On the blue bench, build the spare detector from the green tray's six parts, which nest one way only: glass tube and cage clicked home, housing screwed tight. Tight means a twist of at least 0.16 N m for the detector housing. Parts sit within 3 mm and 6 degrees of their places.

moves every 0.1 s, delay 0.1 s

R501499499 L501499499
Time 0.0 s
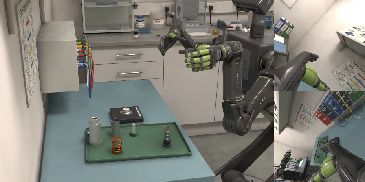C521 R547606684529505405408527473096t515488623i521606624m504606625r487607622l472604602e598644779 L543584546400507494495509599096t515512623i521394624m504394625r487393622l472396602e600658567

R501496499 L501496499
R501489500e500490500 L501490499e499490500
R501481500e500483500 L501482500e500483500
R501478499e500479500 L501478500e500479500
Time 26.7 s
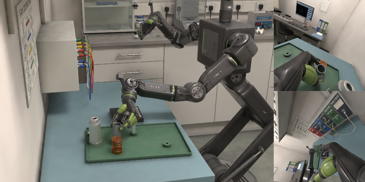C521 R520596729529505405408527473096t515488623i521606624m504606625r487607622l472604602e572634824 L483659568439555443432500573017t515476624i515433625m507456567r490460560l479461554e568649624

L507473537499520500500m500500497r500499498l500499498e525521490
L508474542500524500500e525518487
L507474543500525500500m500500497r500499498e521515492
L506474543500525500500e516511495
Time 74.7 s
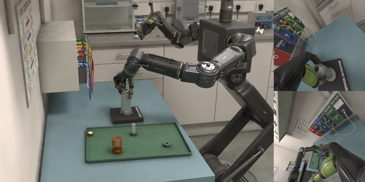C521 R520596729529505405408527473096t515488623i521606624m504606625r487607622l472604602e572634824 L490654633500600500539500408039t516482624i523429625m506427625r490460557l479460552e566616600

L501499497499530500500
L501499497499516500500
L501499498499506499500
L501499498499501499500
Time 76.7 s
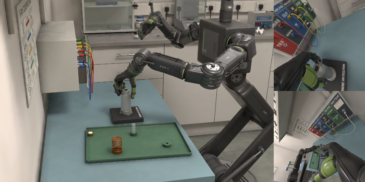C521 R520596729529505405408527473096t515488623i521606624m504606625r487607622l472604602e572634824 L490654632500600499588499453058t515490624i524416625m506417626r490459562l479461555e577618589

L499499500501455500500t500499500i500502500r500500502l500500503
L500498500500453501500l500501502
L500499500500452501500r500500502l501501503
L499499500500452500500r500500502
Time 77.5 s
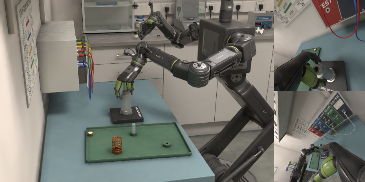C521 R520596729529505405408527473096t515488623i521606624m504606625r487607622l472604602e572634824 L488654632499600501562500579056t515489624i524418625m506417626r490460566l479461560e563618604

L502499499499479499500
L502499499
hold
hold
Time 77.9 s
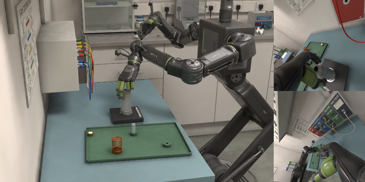C521 R520596729529505405408527473096t515488623i521606624m504606625r487607622l472604602e572633824 L488654632500600499546500589056t515489624i524418625m506417626r490460566l479461560e560618609

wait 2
Lt500495500i500505500m500505500
L501499500500501500500
Lt500495500i500505500m500505500
L501499499500501500500t500496500i500505500m500505500
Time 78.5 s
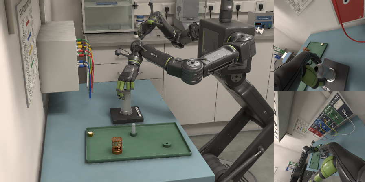C521 R520596729529505405408527473096t515488623i521606624m504606625r487607622l472604602e572634824 L488654632500600499547500588048t515485624i524422625m506421626r490460566l479461560e560618609

L501499499500502500500t500496500i500505500m500505500
L501499499501503500500t500501500i500505500m500505500
L501499499501507500500i500505500m500501500
L502499499500513500500i500506500
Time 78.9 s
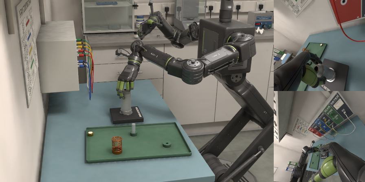C521 R520596729529505405408527473096t515488623i521606624m504606625r487607622l472604602e572634824 L488654632501600500550500586043t515484625i524427626m506426626r490460566l479461560e561618607

L502499500500523500500t500499500i500501500m500501500
L502500501500533500500t500487498i499506498m500507498r500499499l500500499e518499476
L503500501500543500500t501475495i498511497m500512496r500500497l500500497
L503499500500549500500t502468491i498517495m500516494l501500497
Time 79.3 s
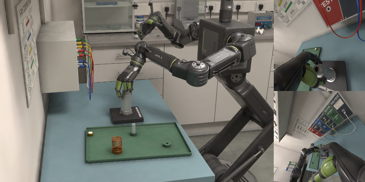C521 R520596729529505405408527473096t515488623i521606624m504606625r487607622l472604602e572634824 L488654633501600499581500559040t516483624i524429625m506427626r490460565l479461559e569618597

L503499499501551500500r500500497
L503499499501551500500t501469491i498518495m500517494r500500497l501499497e520496481
L503499499500548500500e513492487
L503499498500545500500r500500497
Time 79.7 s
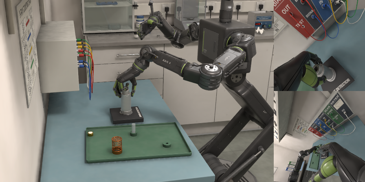C521 R520596729529505405408527473096t515488623i521606624m504606625r487607622l472604602e572634824 L489654633501600499599499486038t516481624i525430625m506427625r491460561l479460556e577617589

L502499498501544500500r499500497l500500498
L502499497501544500500
L502499497500544500500r500499498l500500498
L501499497499547499500
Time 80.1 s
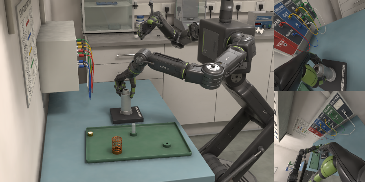C521 R520596729529505405408527473096t515488623i521606624m504606625r487607622l472604602e572634824 L490654633500600500569500428038t516481624i525430625m506427625r490460558l479460553e573617593

L501498497500548499500
L501498497500541500500r499499499l500499499
L501498497500530500500
L501498498500517499500
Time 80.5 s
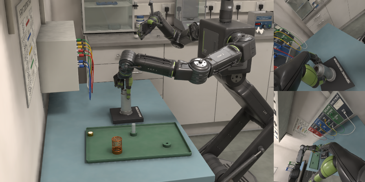C521 R520596729529505405408527473096t515488623i521606624m504606625r487607622l472604602e572634824 L490654633500600500512500401038t517481624i525430625m506427625r490459557l479460552e561613606

L501498498t499470491r500499499l500499499
hold
hold
L501499499500500500500
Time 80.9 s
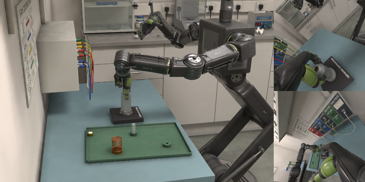C521 R520596729529505405408527473096t515488623i521606624m504606625r487607622l472604602e572634824 L490654632500600500502500400038t517481624i525430625m506427625r490458556l478458551e560613608

hold
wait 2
L501498499499498500500t499481496i498510498m500510497
L500498498499494500500t500497500i500502500m500502500
L500498498500485500500t500502500i500498500m500498500
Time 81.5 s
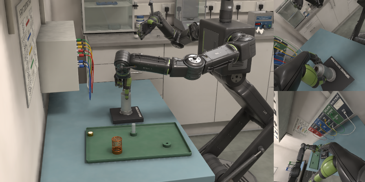C521 R520596729529505405408527473096t515488623i521606624m504606625r487607622l472604602e572634824 L490654632500600500504500400039t516482624i525429625m506427625r490458556l478458551e561613606

L500499499500475500500t500504500i500497500m500497500
L500499499500464500500t500507500i499491500m500493500r500501502l500501501
L501499499500456500500t499508500i499489500m500490500r500503503l500500503
L502499500500453501500t499504500m500494500r500501506l500501503e528503473
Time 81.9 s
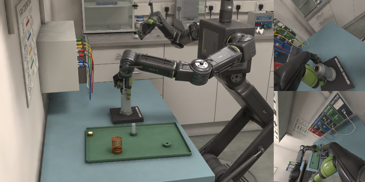C521 R520596729529505405408527473096t515488623i521606624m504606625r487607622l472604602e572634824 L489654632501600499546499411050t516487624i525423626m506421626r490459557l478459552e571618595

L501499502501454501500i499497500m500498500r500501504l501502506
L501498502501455501500t499499500r500500503e513504490
L500499501501454501500r500500502l500500503
L499499500501453501500r500500502l500500502
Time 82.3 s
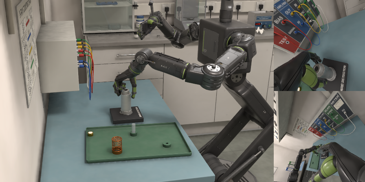C521 R520596729529505405408527473096t515488623i521606624m504606625r487607622l472604602e572634824 L490654633501600499592499461058t515490624i524417626m506417626r490460562l479461558e578619590

L499499499500453500500t500499500r500500502
L500499500500452500500r500500502
L500498500500452501500r500500502l501500501
L499498499500452500500e474497526
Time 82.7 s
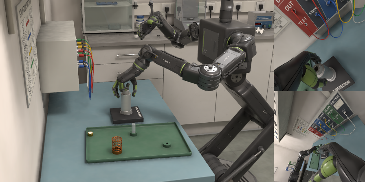C521 R520596729529505405408527473096t515488623i521606624m504606625r487607622l472604602e572634824 L489654633500600500595500532057t515489624i524417626m506417626r490460565l478461559e571619595

L500499498500452500500
L501499499500459500500
L501499499500468499500
L501499499499480499500e488496516
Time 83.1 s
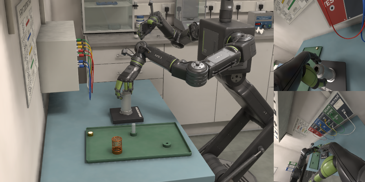C521 R520596729529505405408527473096t515488623i521606624m504606625r487607622l472604602e572634824 L488654632499600500556500583057t515489624i524417626m506417626r490460566l479461560e562619607

hold
hold
hold
hold
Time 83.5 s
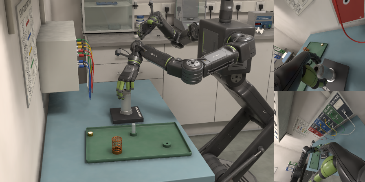C521 R520596729529505405408527473096t515488623i521606624m504606625r487607622l472604602e572634824 L488654632500600499546501589057t515489624i524417626m506417626r490460566l479461560e560618609

hold
Lt500495500i500505500m500505500
L501499499500501500500
Lt500495500i500505500m500505500
L502499499501501500500t500496500i500505500m500506500
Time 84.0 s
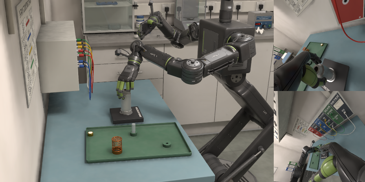C521 R520596729529505405408527473096t515488623i521606624m504606625r487607622l472604602e572634824 L488654632500600499547500588048t515485625i524422626m506422626r490460566l479461560e560618609

L502499500501502500500t500496500i500506500m500506500
L501499499500503500500t500496500i500506500m500506500
L501499499500507500500t499501500i500506500m500500499
L501499500500513500500t500495499i500503499m500503499
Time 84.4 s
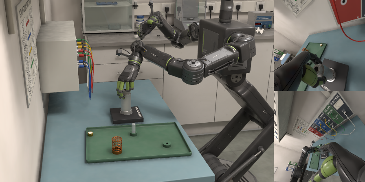C521 R520596729529505405408527473096t515488623i521606624m504606625r487607622l472604602e572634824 L488654632500600500552500585042t516484625i524428626m506426626r490460566l479461560e561618607

L502499500500523500500t500482496i499508498m500509497r500499498l500500498
L502500500500533500500t502470492i498513496m499514495r500500497
L502499500500543500500t502468491i498515496m499516495l501500497
L503499499500549500500t501468491i498516496r500500497e527498471
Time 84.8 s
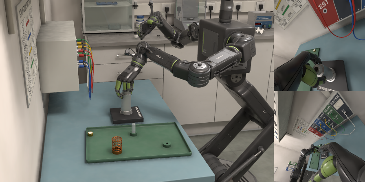C521 R520596729529505405408527473096t515488623i521606624m504606625r487607622l472604602e572634824 L489654633501600499586500551038t517481624i524429625m506427625r490460563l479461558e569619598

L503499499500551500500m500516495r500500497l501500497
L503499499500551500500
L503499498501548500500r500500497l500500498e513494487
L502499498501545500500l500500498
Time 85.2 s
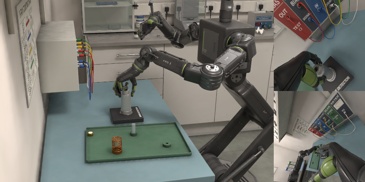C521 R520596729529505405408527473096t515488623i521606624m504606625r487607622l472604602e572634824 L489654633501600499598499478038t517481624i524429625m505427625r490460560l479461555e577617589

L502499497500544500500
L502499497500544500500t500469491r500499498l500499498
L501499497500545499500
L501499497500547499500
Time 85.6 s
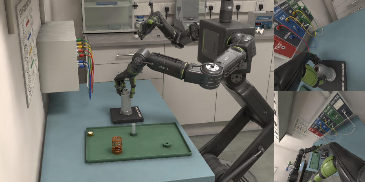C521 R520596729529505405408527473096t515488623i521606624m504606625r487607622l472604602e572634824 L490654633501600499562499422038t517481624i524429625m506427625r491459558l479460552e573617593

L501499497500547500500t499469491r499499499l500499499
L501499497500541500500
L501499497500531499500
L501499498500517499500t498469491r500498499l500499499
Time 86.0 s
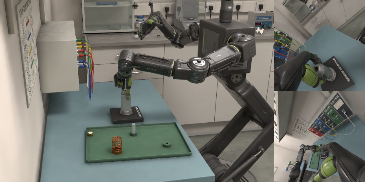C521 R520596729529505405408527473096t515488623i521606624m504606625r487607622l472604602e572634824 L490654632500600500507500400038t517481624i524429625m506427625r490459557l478459552e561613606

hold
hold
hold
L501499499500500500500
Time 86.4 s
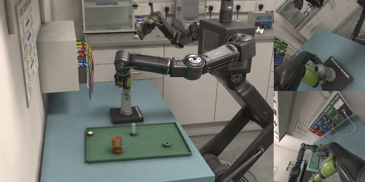C521 R520596729529505405408527473096t515488623i521606624m504606625r487607622l472604602e572634824 L490654632500600501502501400038t517481624i524429625m506427625r490457556l478458551e560613607

hold
Lt498469491
hold
Lt498473493i498514497m500514496
L500499499500498500500t499489498i499506499m500506499
L500499499499496500500t501501500i500499500m500499500
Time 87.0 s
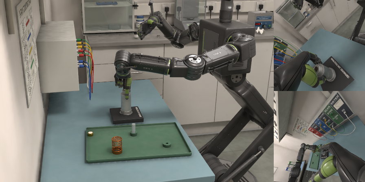C521 R520596729529505405408527473096t515488623i521606624m504606625r487607622l472604602e572634824 L490654632500600501502501400038t516481624i524429625m506427625r490457556l478458551e560613607

L500499499499488500500t501503500i500497500m500497500
L500499499500477500500t500504500i500496500m500496500
L501499499500466500500t499508500i500490500m500491500r500502504l500502503
L501499500500457500500m500493500r500501503l500501503
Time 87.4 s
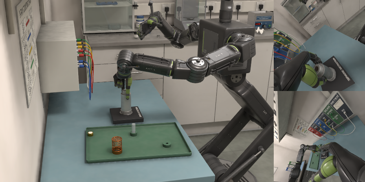C521 R520596729529505405408527473096t515488623i521606624m504606625r487607622l472604602e572634824 L490654632501600499528499404046t517485624i524425626m506423626r490457556l478458551e567617599

L501499501501454501500t499503500m500496500r500502507l501502506e528504473
L501499501501454501500i500499500l500500503
L501499501501455501500r500500504l500500503e515504488
L500499501501455501500r500500502l500500502
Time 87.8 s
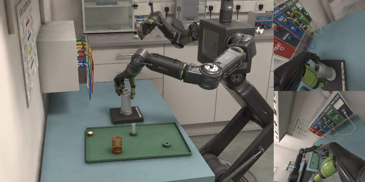C521 R520596729529505405408527473096t515488623i521606624m504606625r487607622l472604602e572634824 L490654632500600499583499444057t516489625i524417626m506417626r490459563l478460556e577618590

L500499501501454500500r500500502e498505503
L499498500500453500500
L499499500500452500500r500500502l501500501
L499499500500452501500
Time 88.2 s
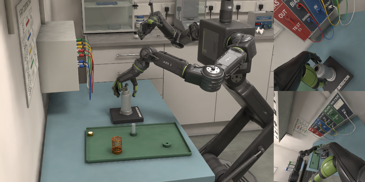C521 R520596729529505405408527473096t515488623i521606624m504606625r487607622l472604602e572634824 L489654633501600500599499510057t515489625i524418626m506417626r490459565l478460558e574620593

L500499499500452500500l500501501e474494524
L500499498500451500500l500501501
L500498498499457500500
L501499499499466499500
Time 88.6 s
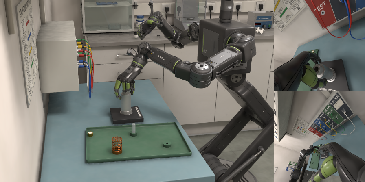C521 R520596729529505405408527473096t515488623i521606624m504606625r487607622l472604602e572634824 L488654632499600500568500573057t515489625i524418626m506417626r490459566l478461559e564619604

L502499499500478499500
L502499500500490500500
hold
hold
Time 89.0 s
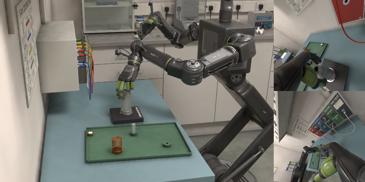C521 R520596729529505405408527473096t515488623i521606624m504606625r487607622l472604602e572634824 L488654632499600500545500589057t515489625i524418626m506417626r490459566l479461560e560619609

hold
hold
L501499499500501499500t500495500i500505500m501505500
hold
L501499499500501500500i500505500m500505500
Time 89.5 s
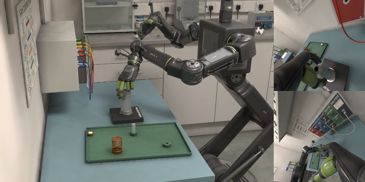C521 R520596729529505405408527473096t515488623i521606624m504606625r487607622l472604602e572634824 L488654632501600500546500589050t516486625i524421626m506421626r490459566l479461560e560619609

L501499500500502501500t499496500i500506500m500505500
L502499500500502500500t499496500i500506500m500506500
L502499499500502500500i500506500m500506500
L501499499500506500500t500501500i500506500m500501500e503496494
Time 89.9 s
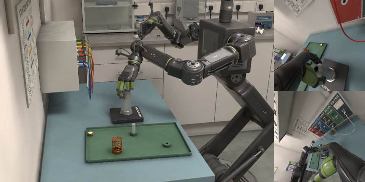C521 R520596729529505405408527473096t515488623i521606624m504606625r487607622l472604602e572634824 L488654632500600499549500587042t515483625i524427626m506425626r490459566l479461560e561619608

L501500499500511500500t500492499i499504499m500504499
L502499500500518500500t501477495i498510497m500510496r500500497l500500498
L502499500500523500500t502464489i498515495m499516494l501500497
L502499500501526500500t501470492i498514496m499514495r500500497
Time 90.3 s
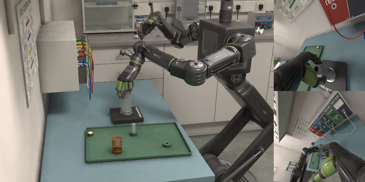C521 R520596729529505405408527473096t515488623i521606624m504606625r487607622l472604602e572634824 L488654633500600499569500572039t516482624i524429625m506426625r490459564l479461558e564618603

L502499499501526500500t501468490i498515496m500516495r500500497l501499497
L502499499500526500500t502465488i498517495m500518494r500500497
L502499499500526500500t502463487i498518495r500500497l500500498
L502499499500526500500r500500497l500500498e514497485
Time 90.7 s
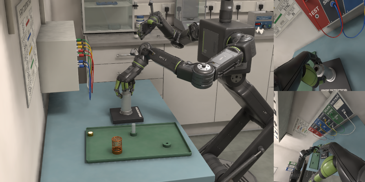C521 R520596729529505405408527473096t515488623i521606624m504606625r487607622l472604602e572634824 L489654633500600500592500540038t516481624i524429625m506426625r490459561l479460555e571619595

L502499498500526500500l500500498
L502499498500527500500t501464488r500499497l500499498
L502499498500527500500
L501499498500526500500
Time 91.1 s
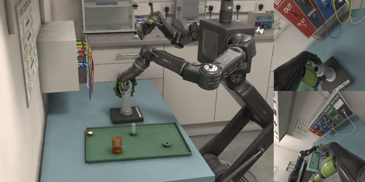C521 R520596729529505405408527473096t515488623i521606624m504606625r487607622l472604602e572634825 L489654633500600499600500500038t516480624i524429625m506426625r490459558l479460552e576618591

L501499498501526500500r499499498l500499499
L501499498501526500500
L501499497500526500500
L501499497500526500500
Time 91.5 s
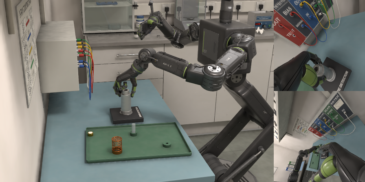C521 R520596729529505405408527473096t515488623i521606624m504606625r487607622l472604602e572634825 L489654633500600500592500461038t516481624i524429625m506426625r490458556l478459551e578619589

L501499498500526500500
L501499498500526500500
L501499497500526500500t500464488r500499500
L501499498500526500500
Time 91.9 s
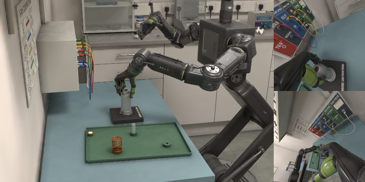C521 R520596729529505405408527473096t515488623i521606624m504606625r487607622l472604602e572634825 L490654633500600500570500429038t516480624i524429625m506426625r490458556l478459551e575619592

L500499498500527499500
L500499498499527499500
L500499498499526500500
L500499498500526500500
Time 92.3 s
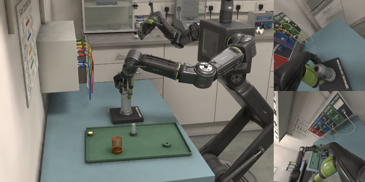C521 R520596729529505405408527473096t515488623i521606624m504606625r487607622l472604602e572634825 L490654633500600500536500407038t517481624i524429625m506426625r490457556l478459551e568618598

L500499498500525500500e481486520
L501498498500516500500t498464488
hold
L501499499
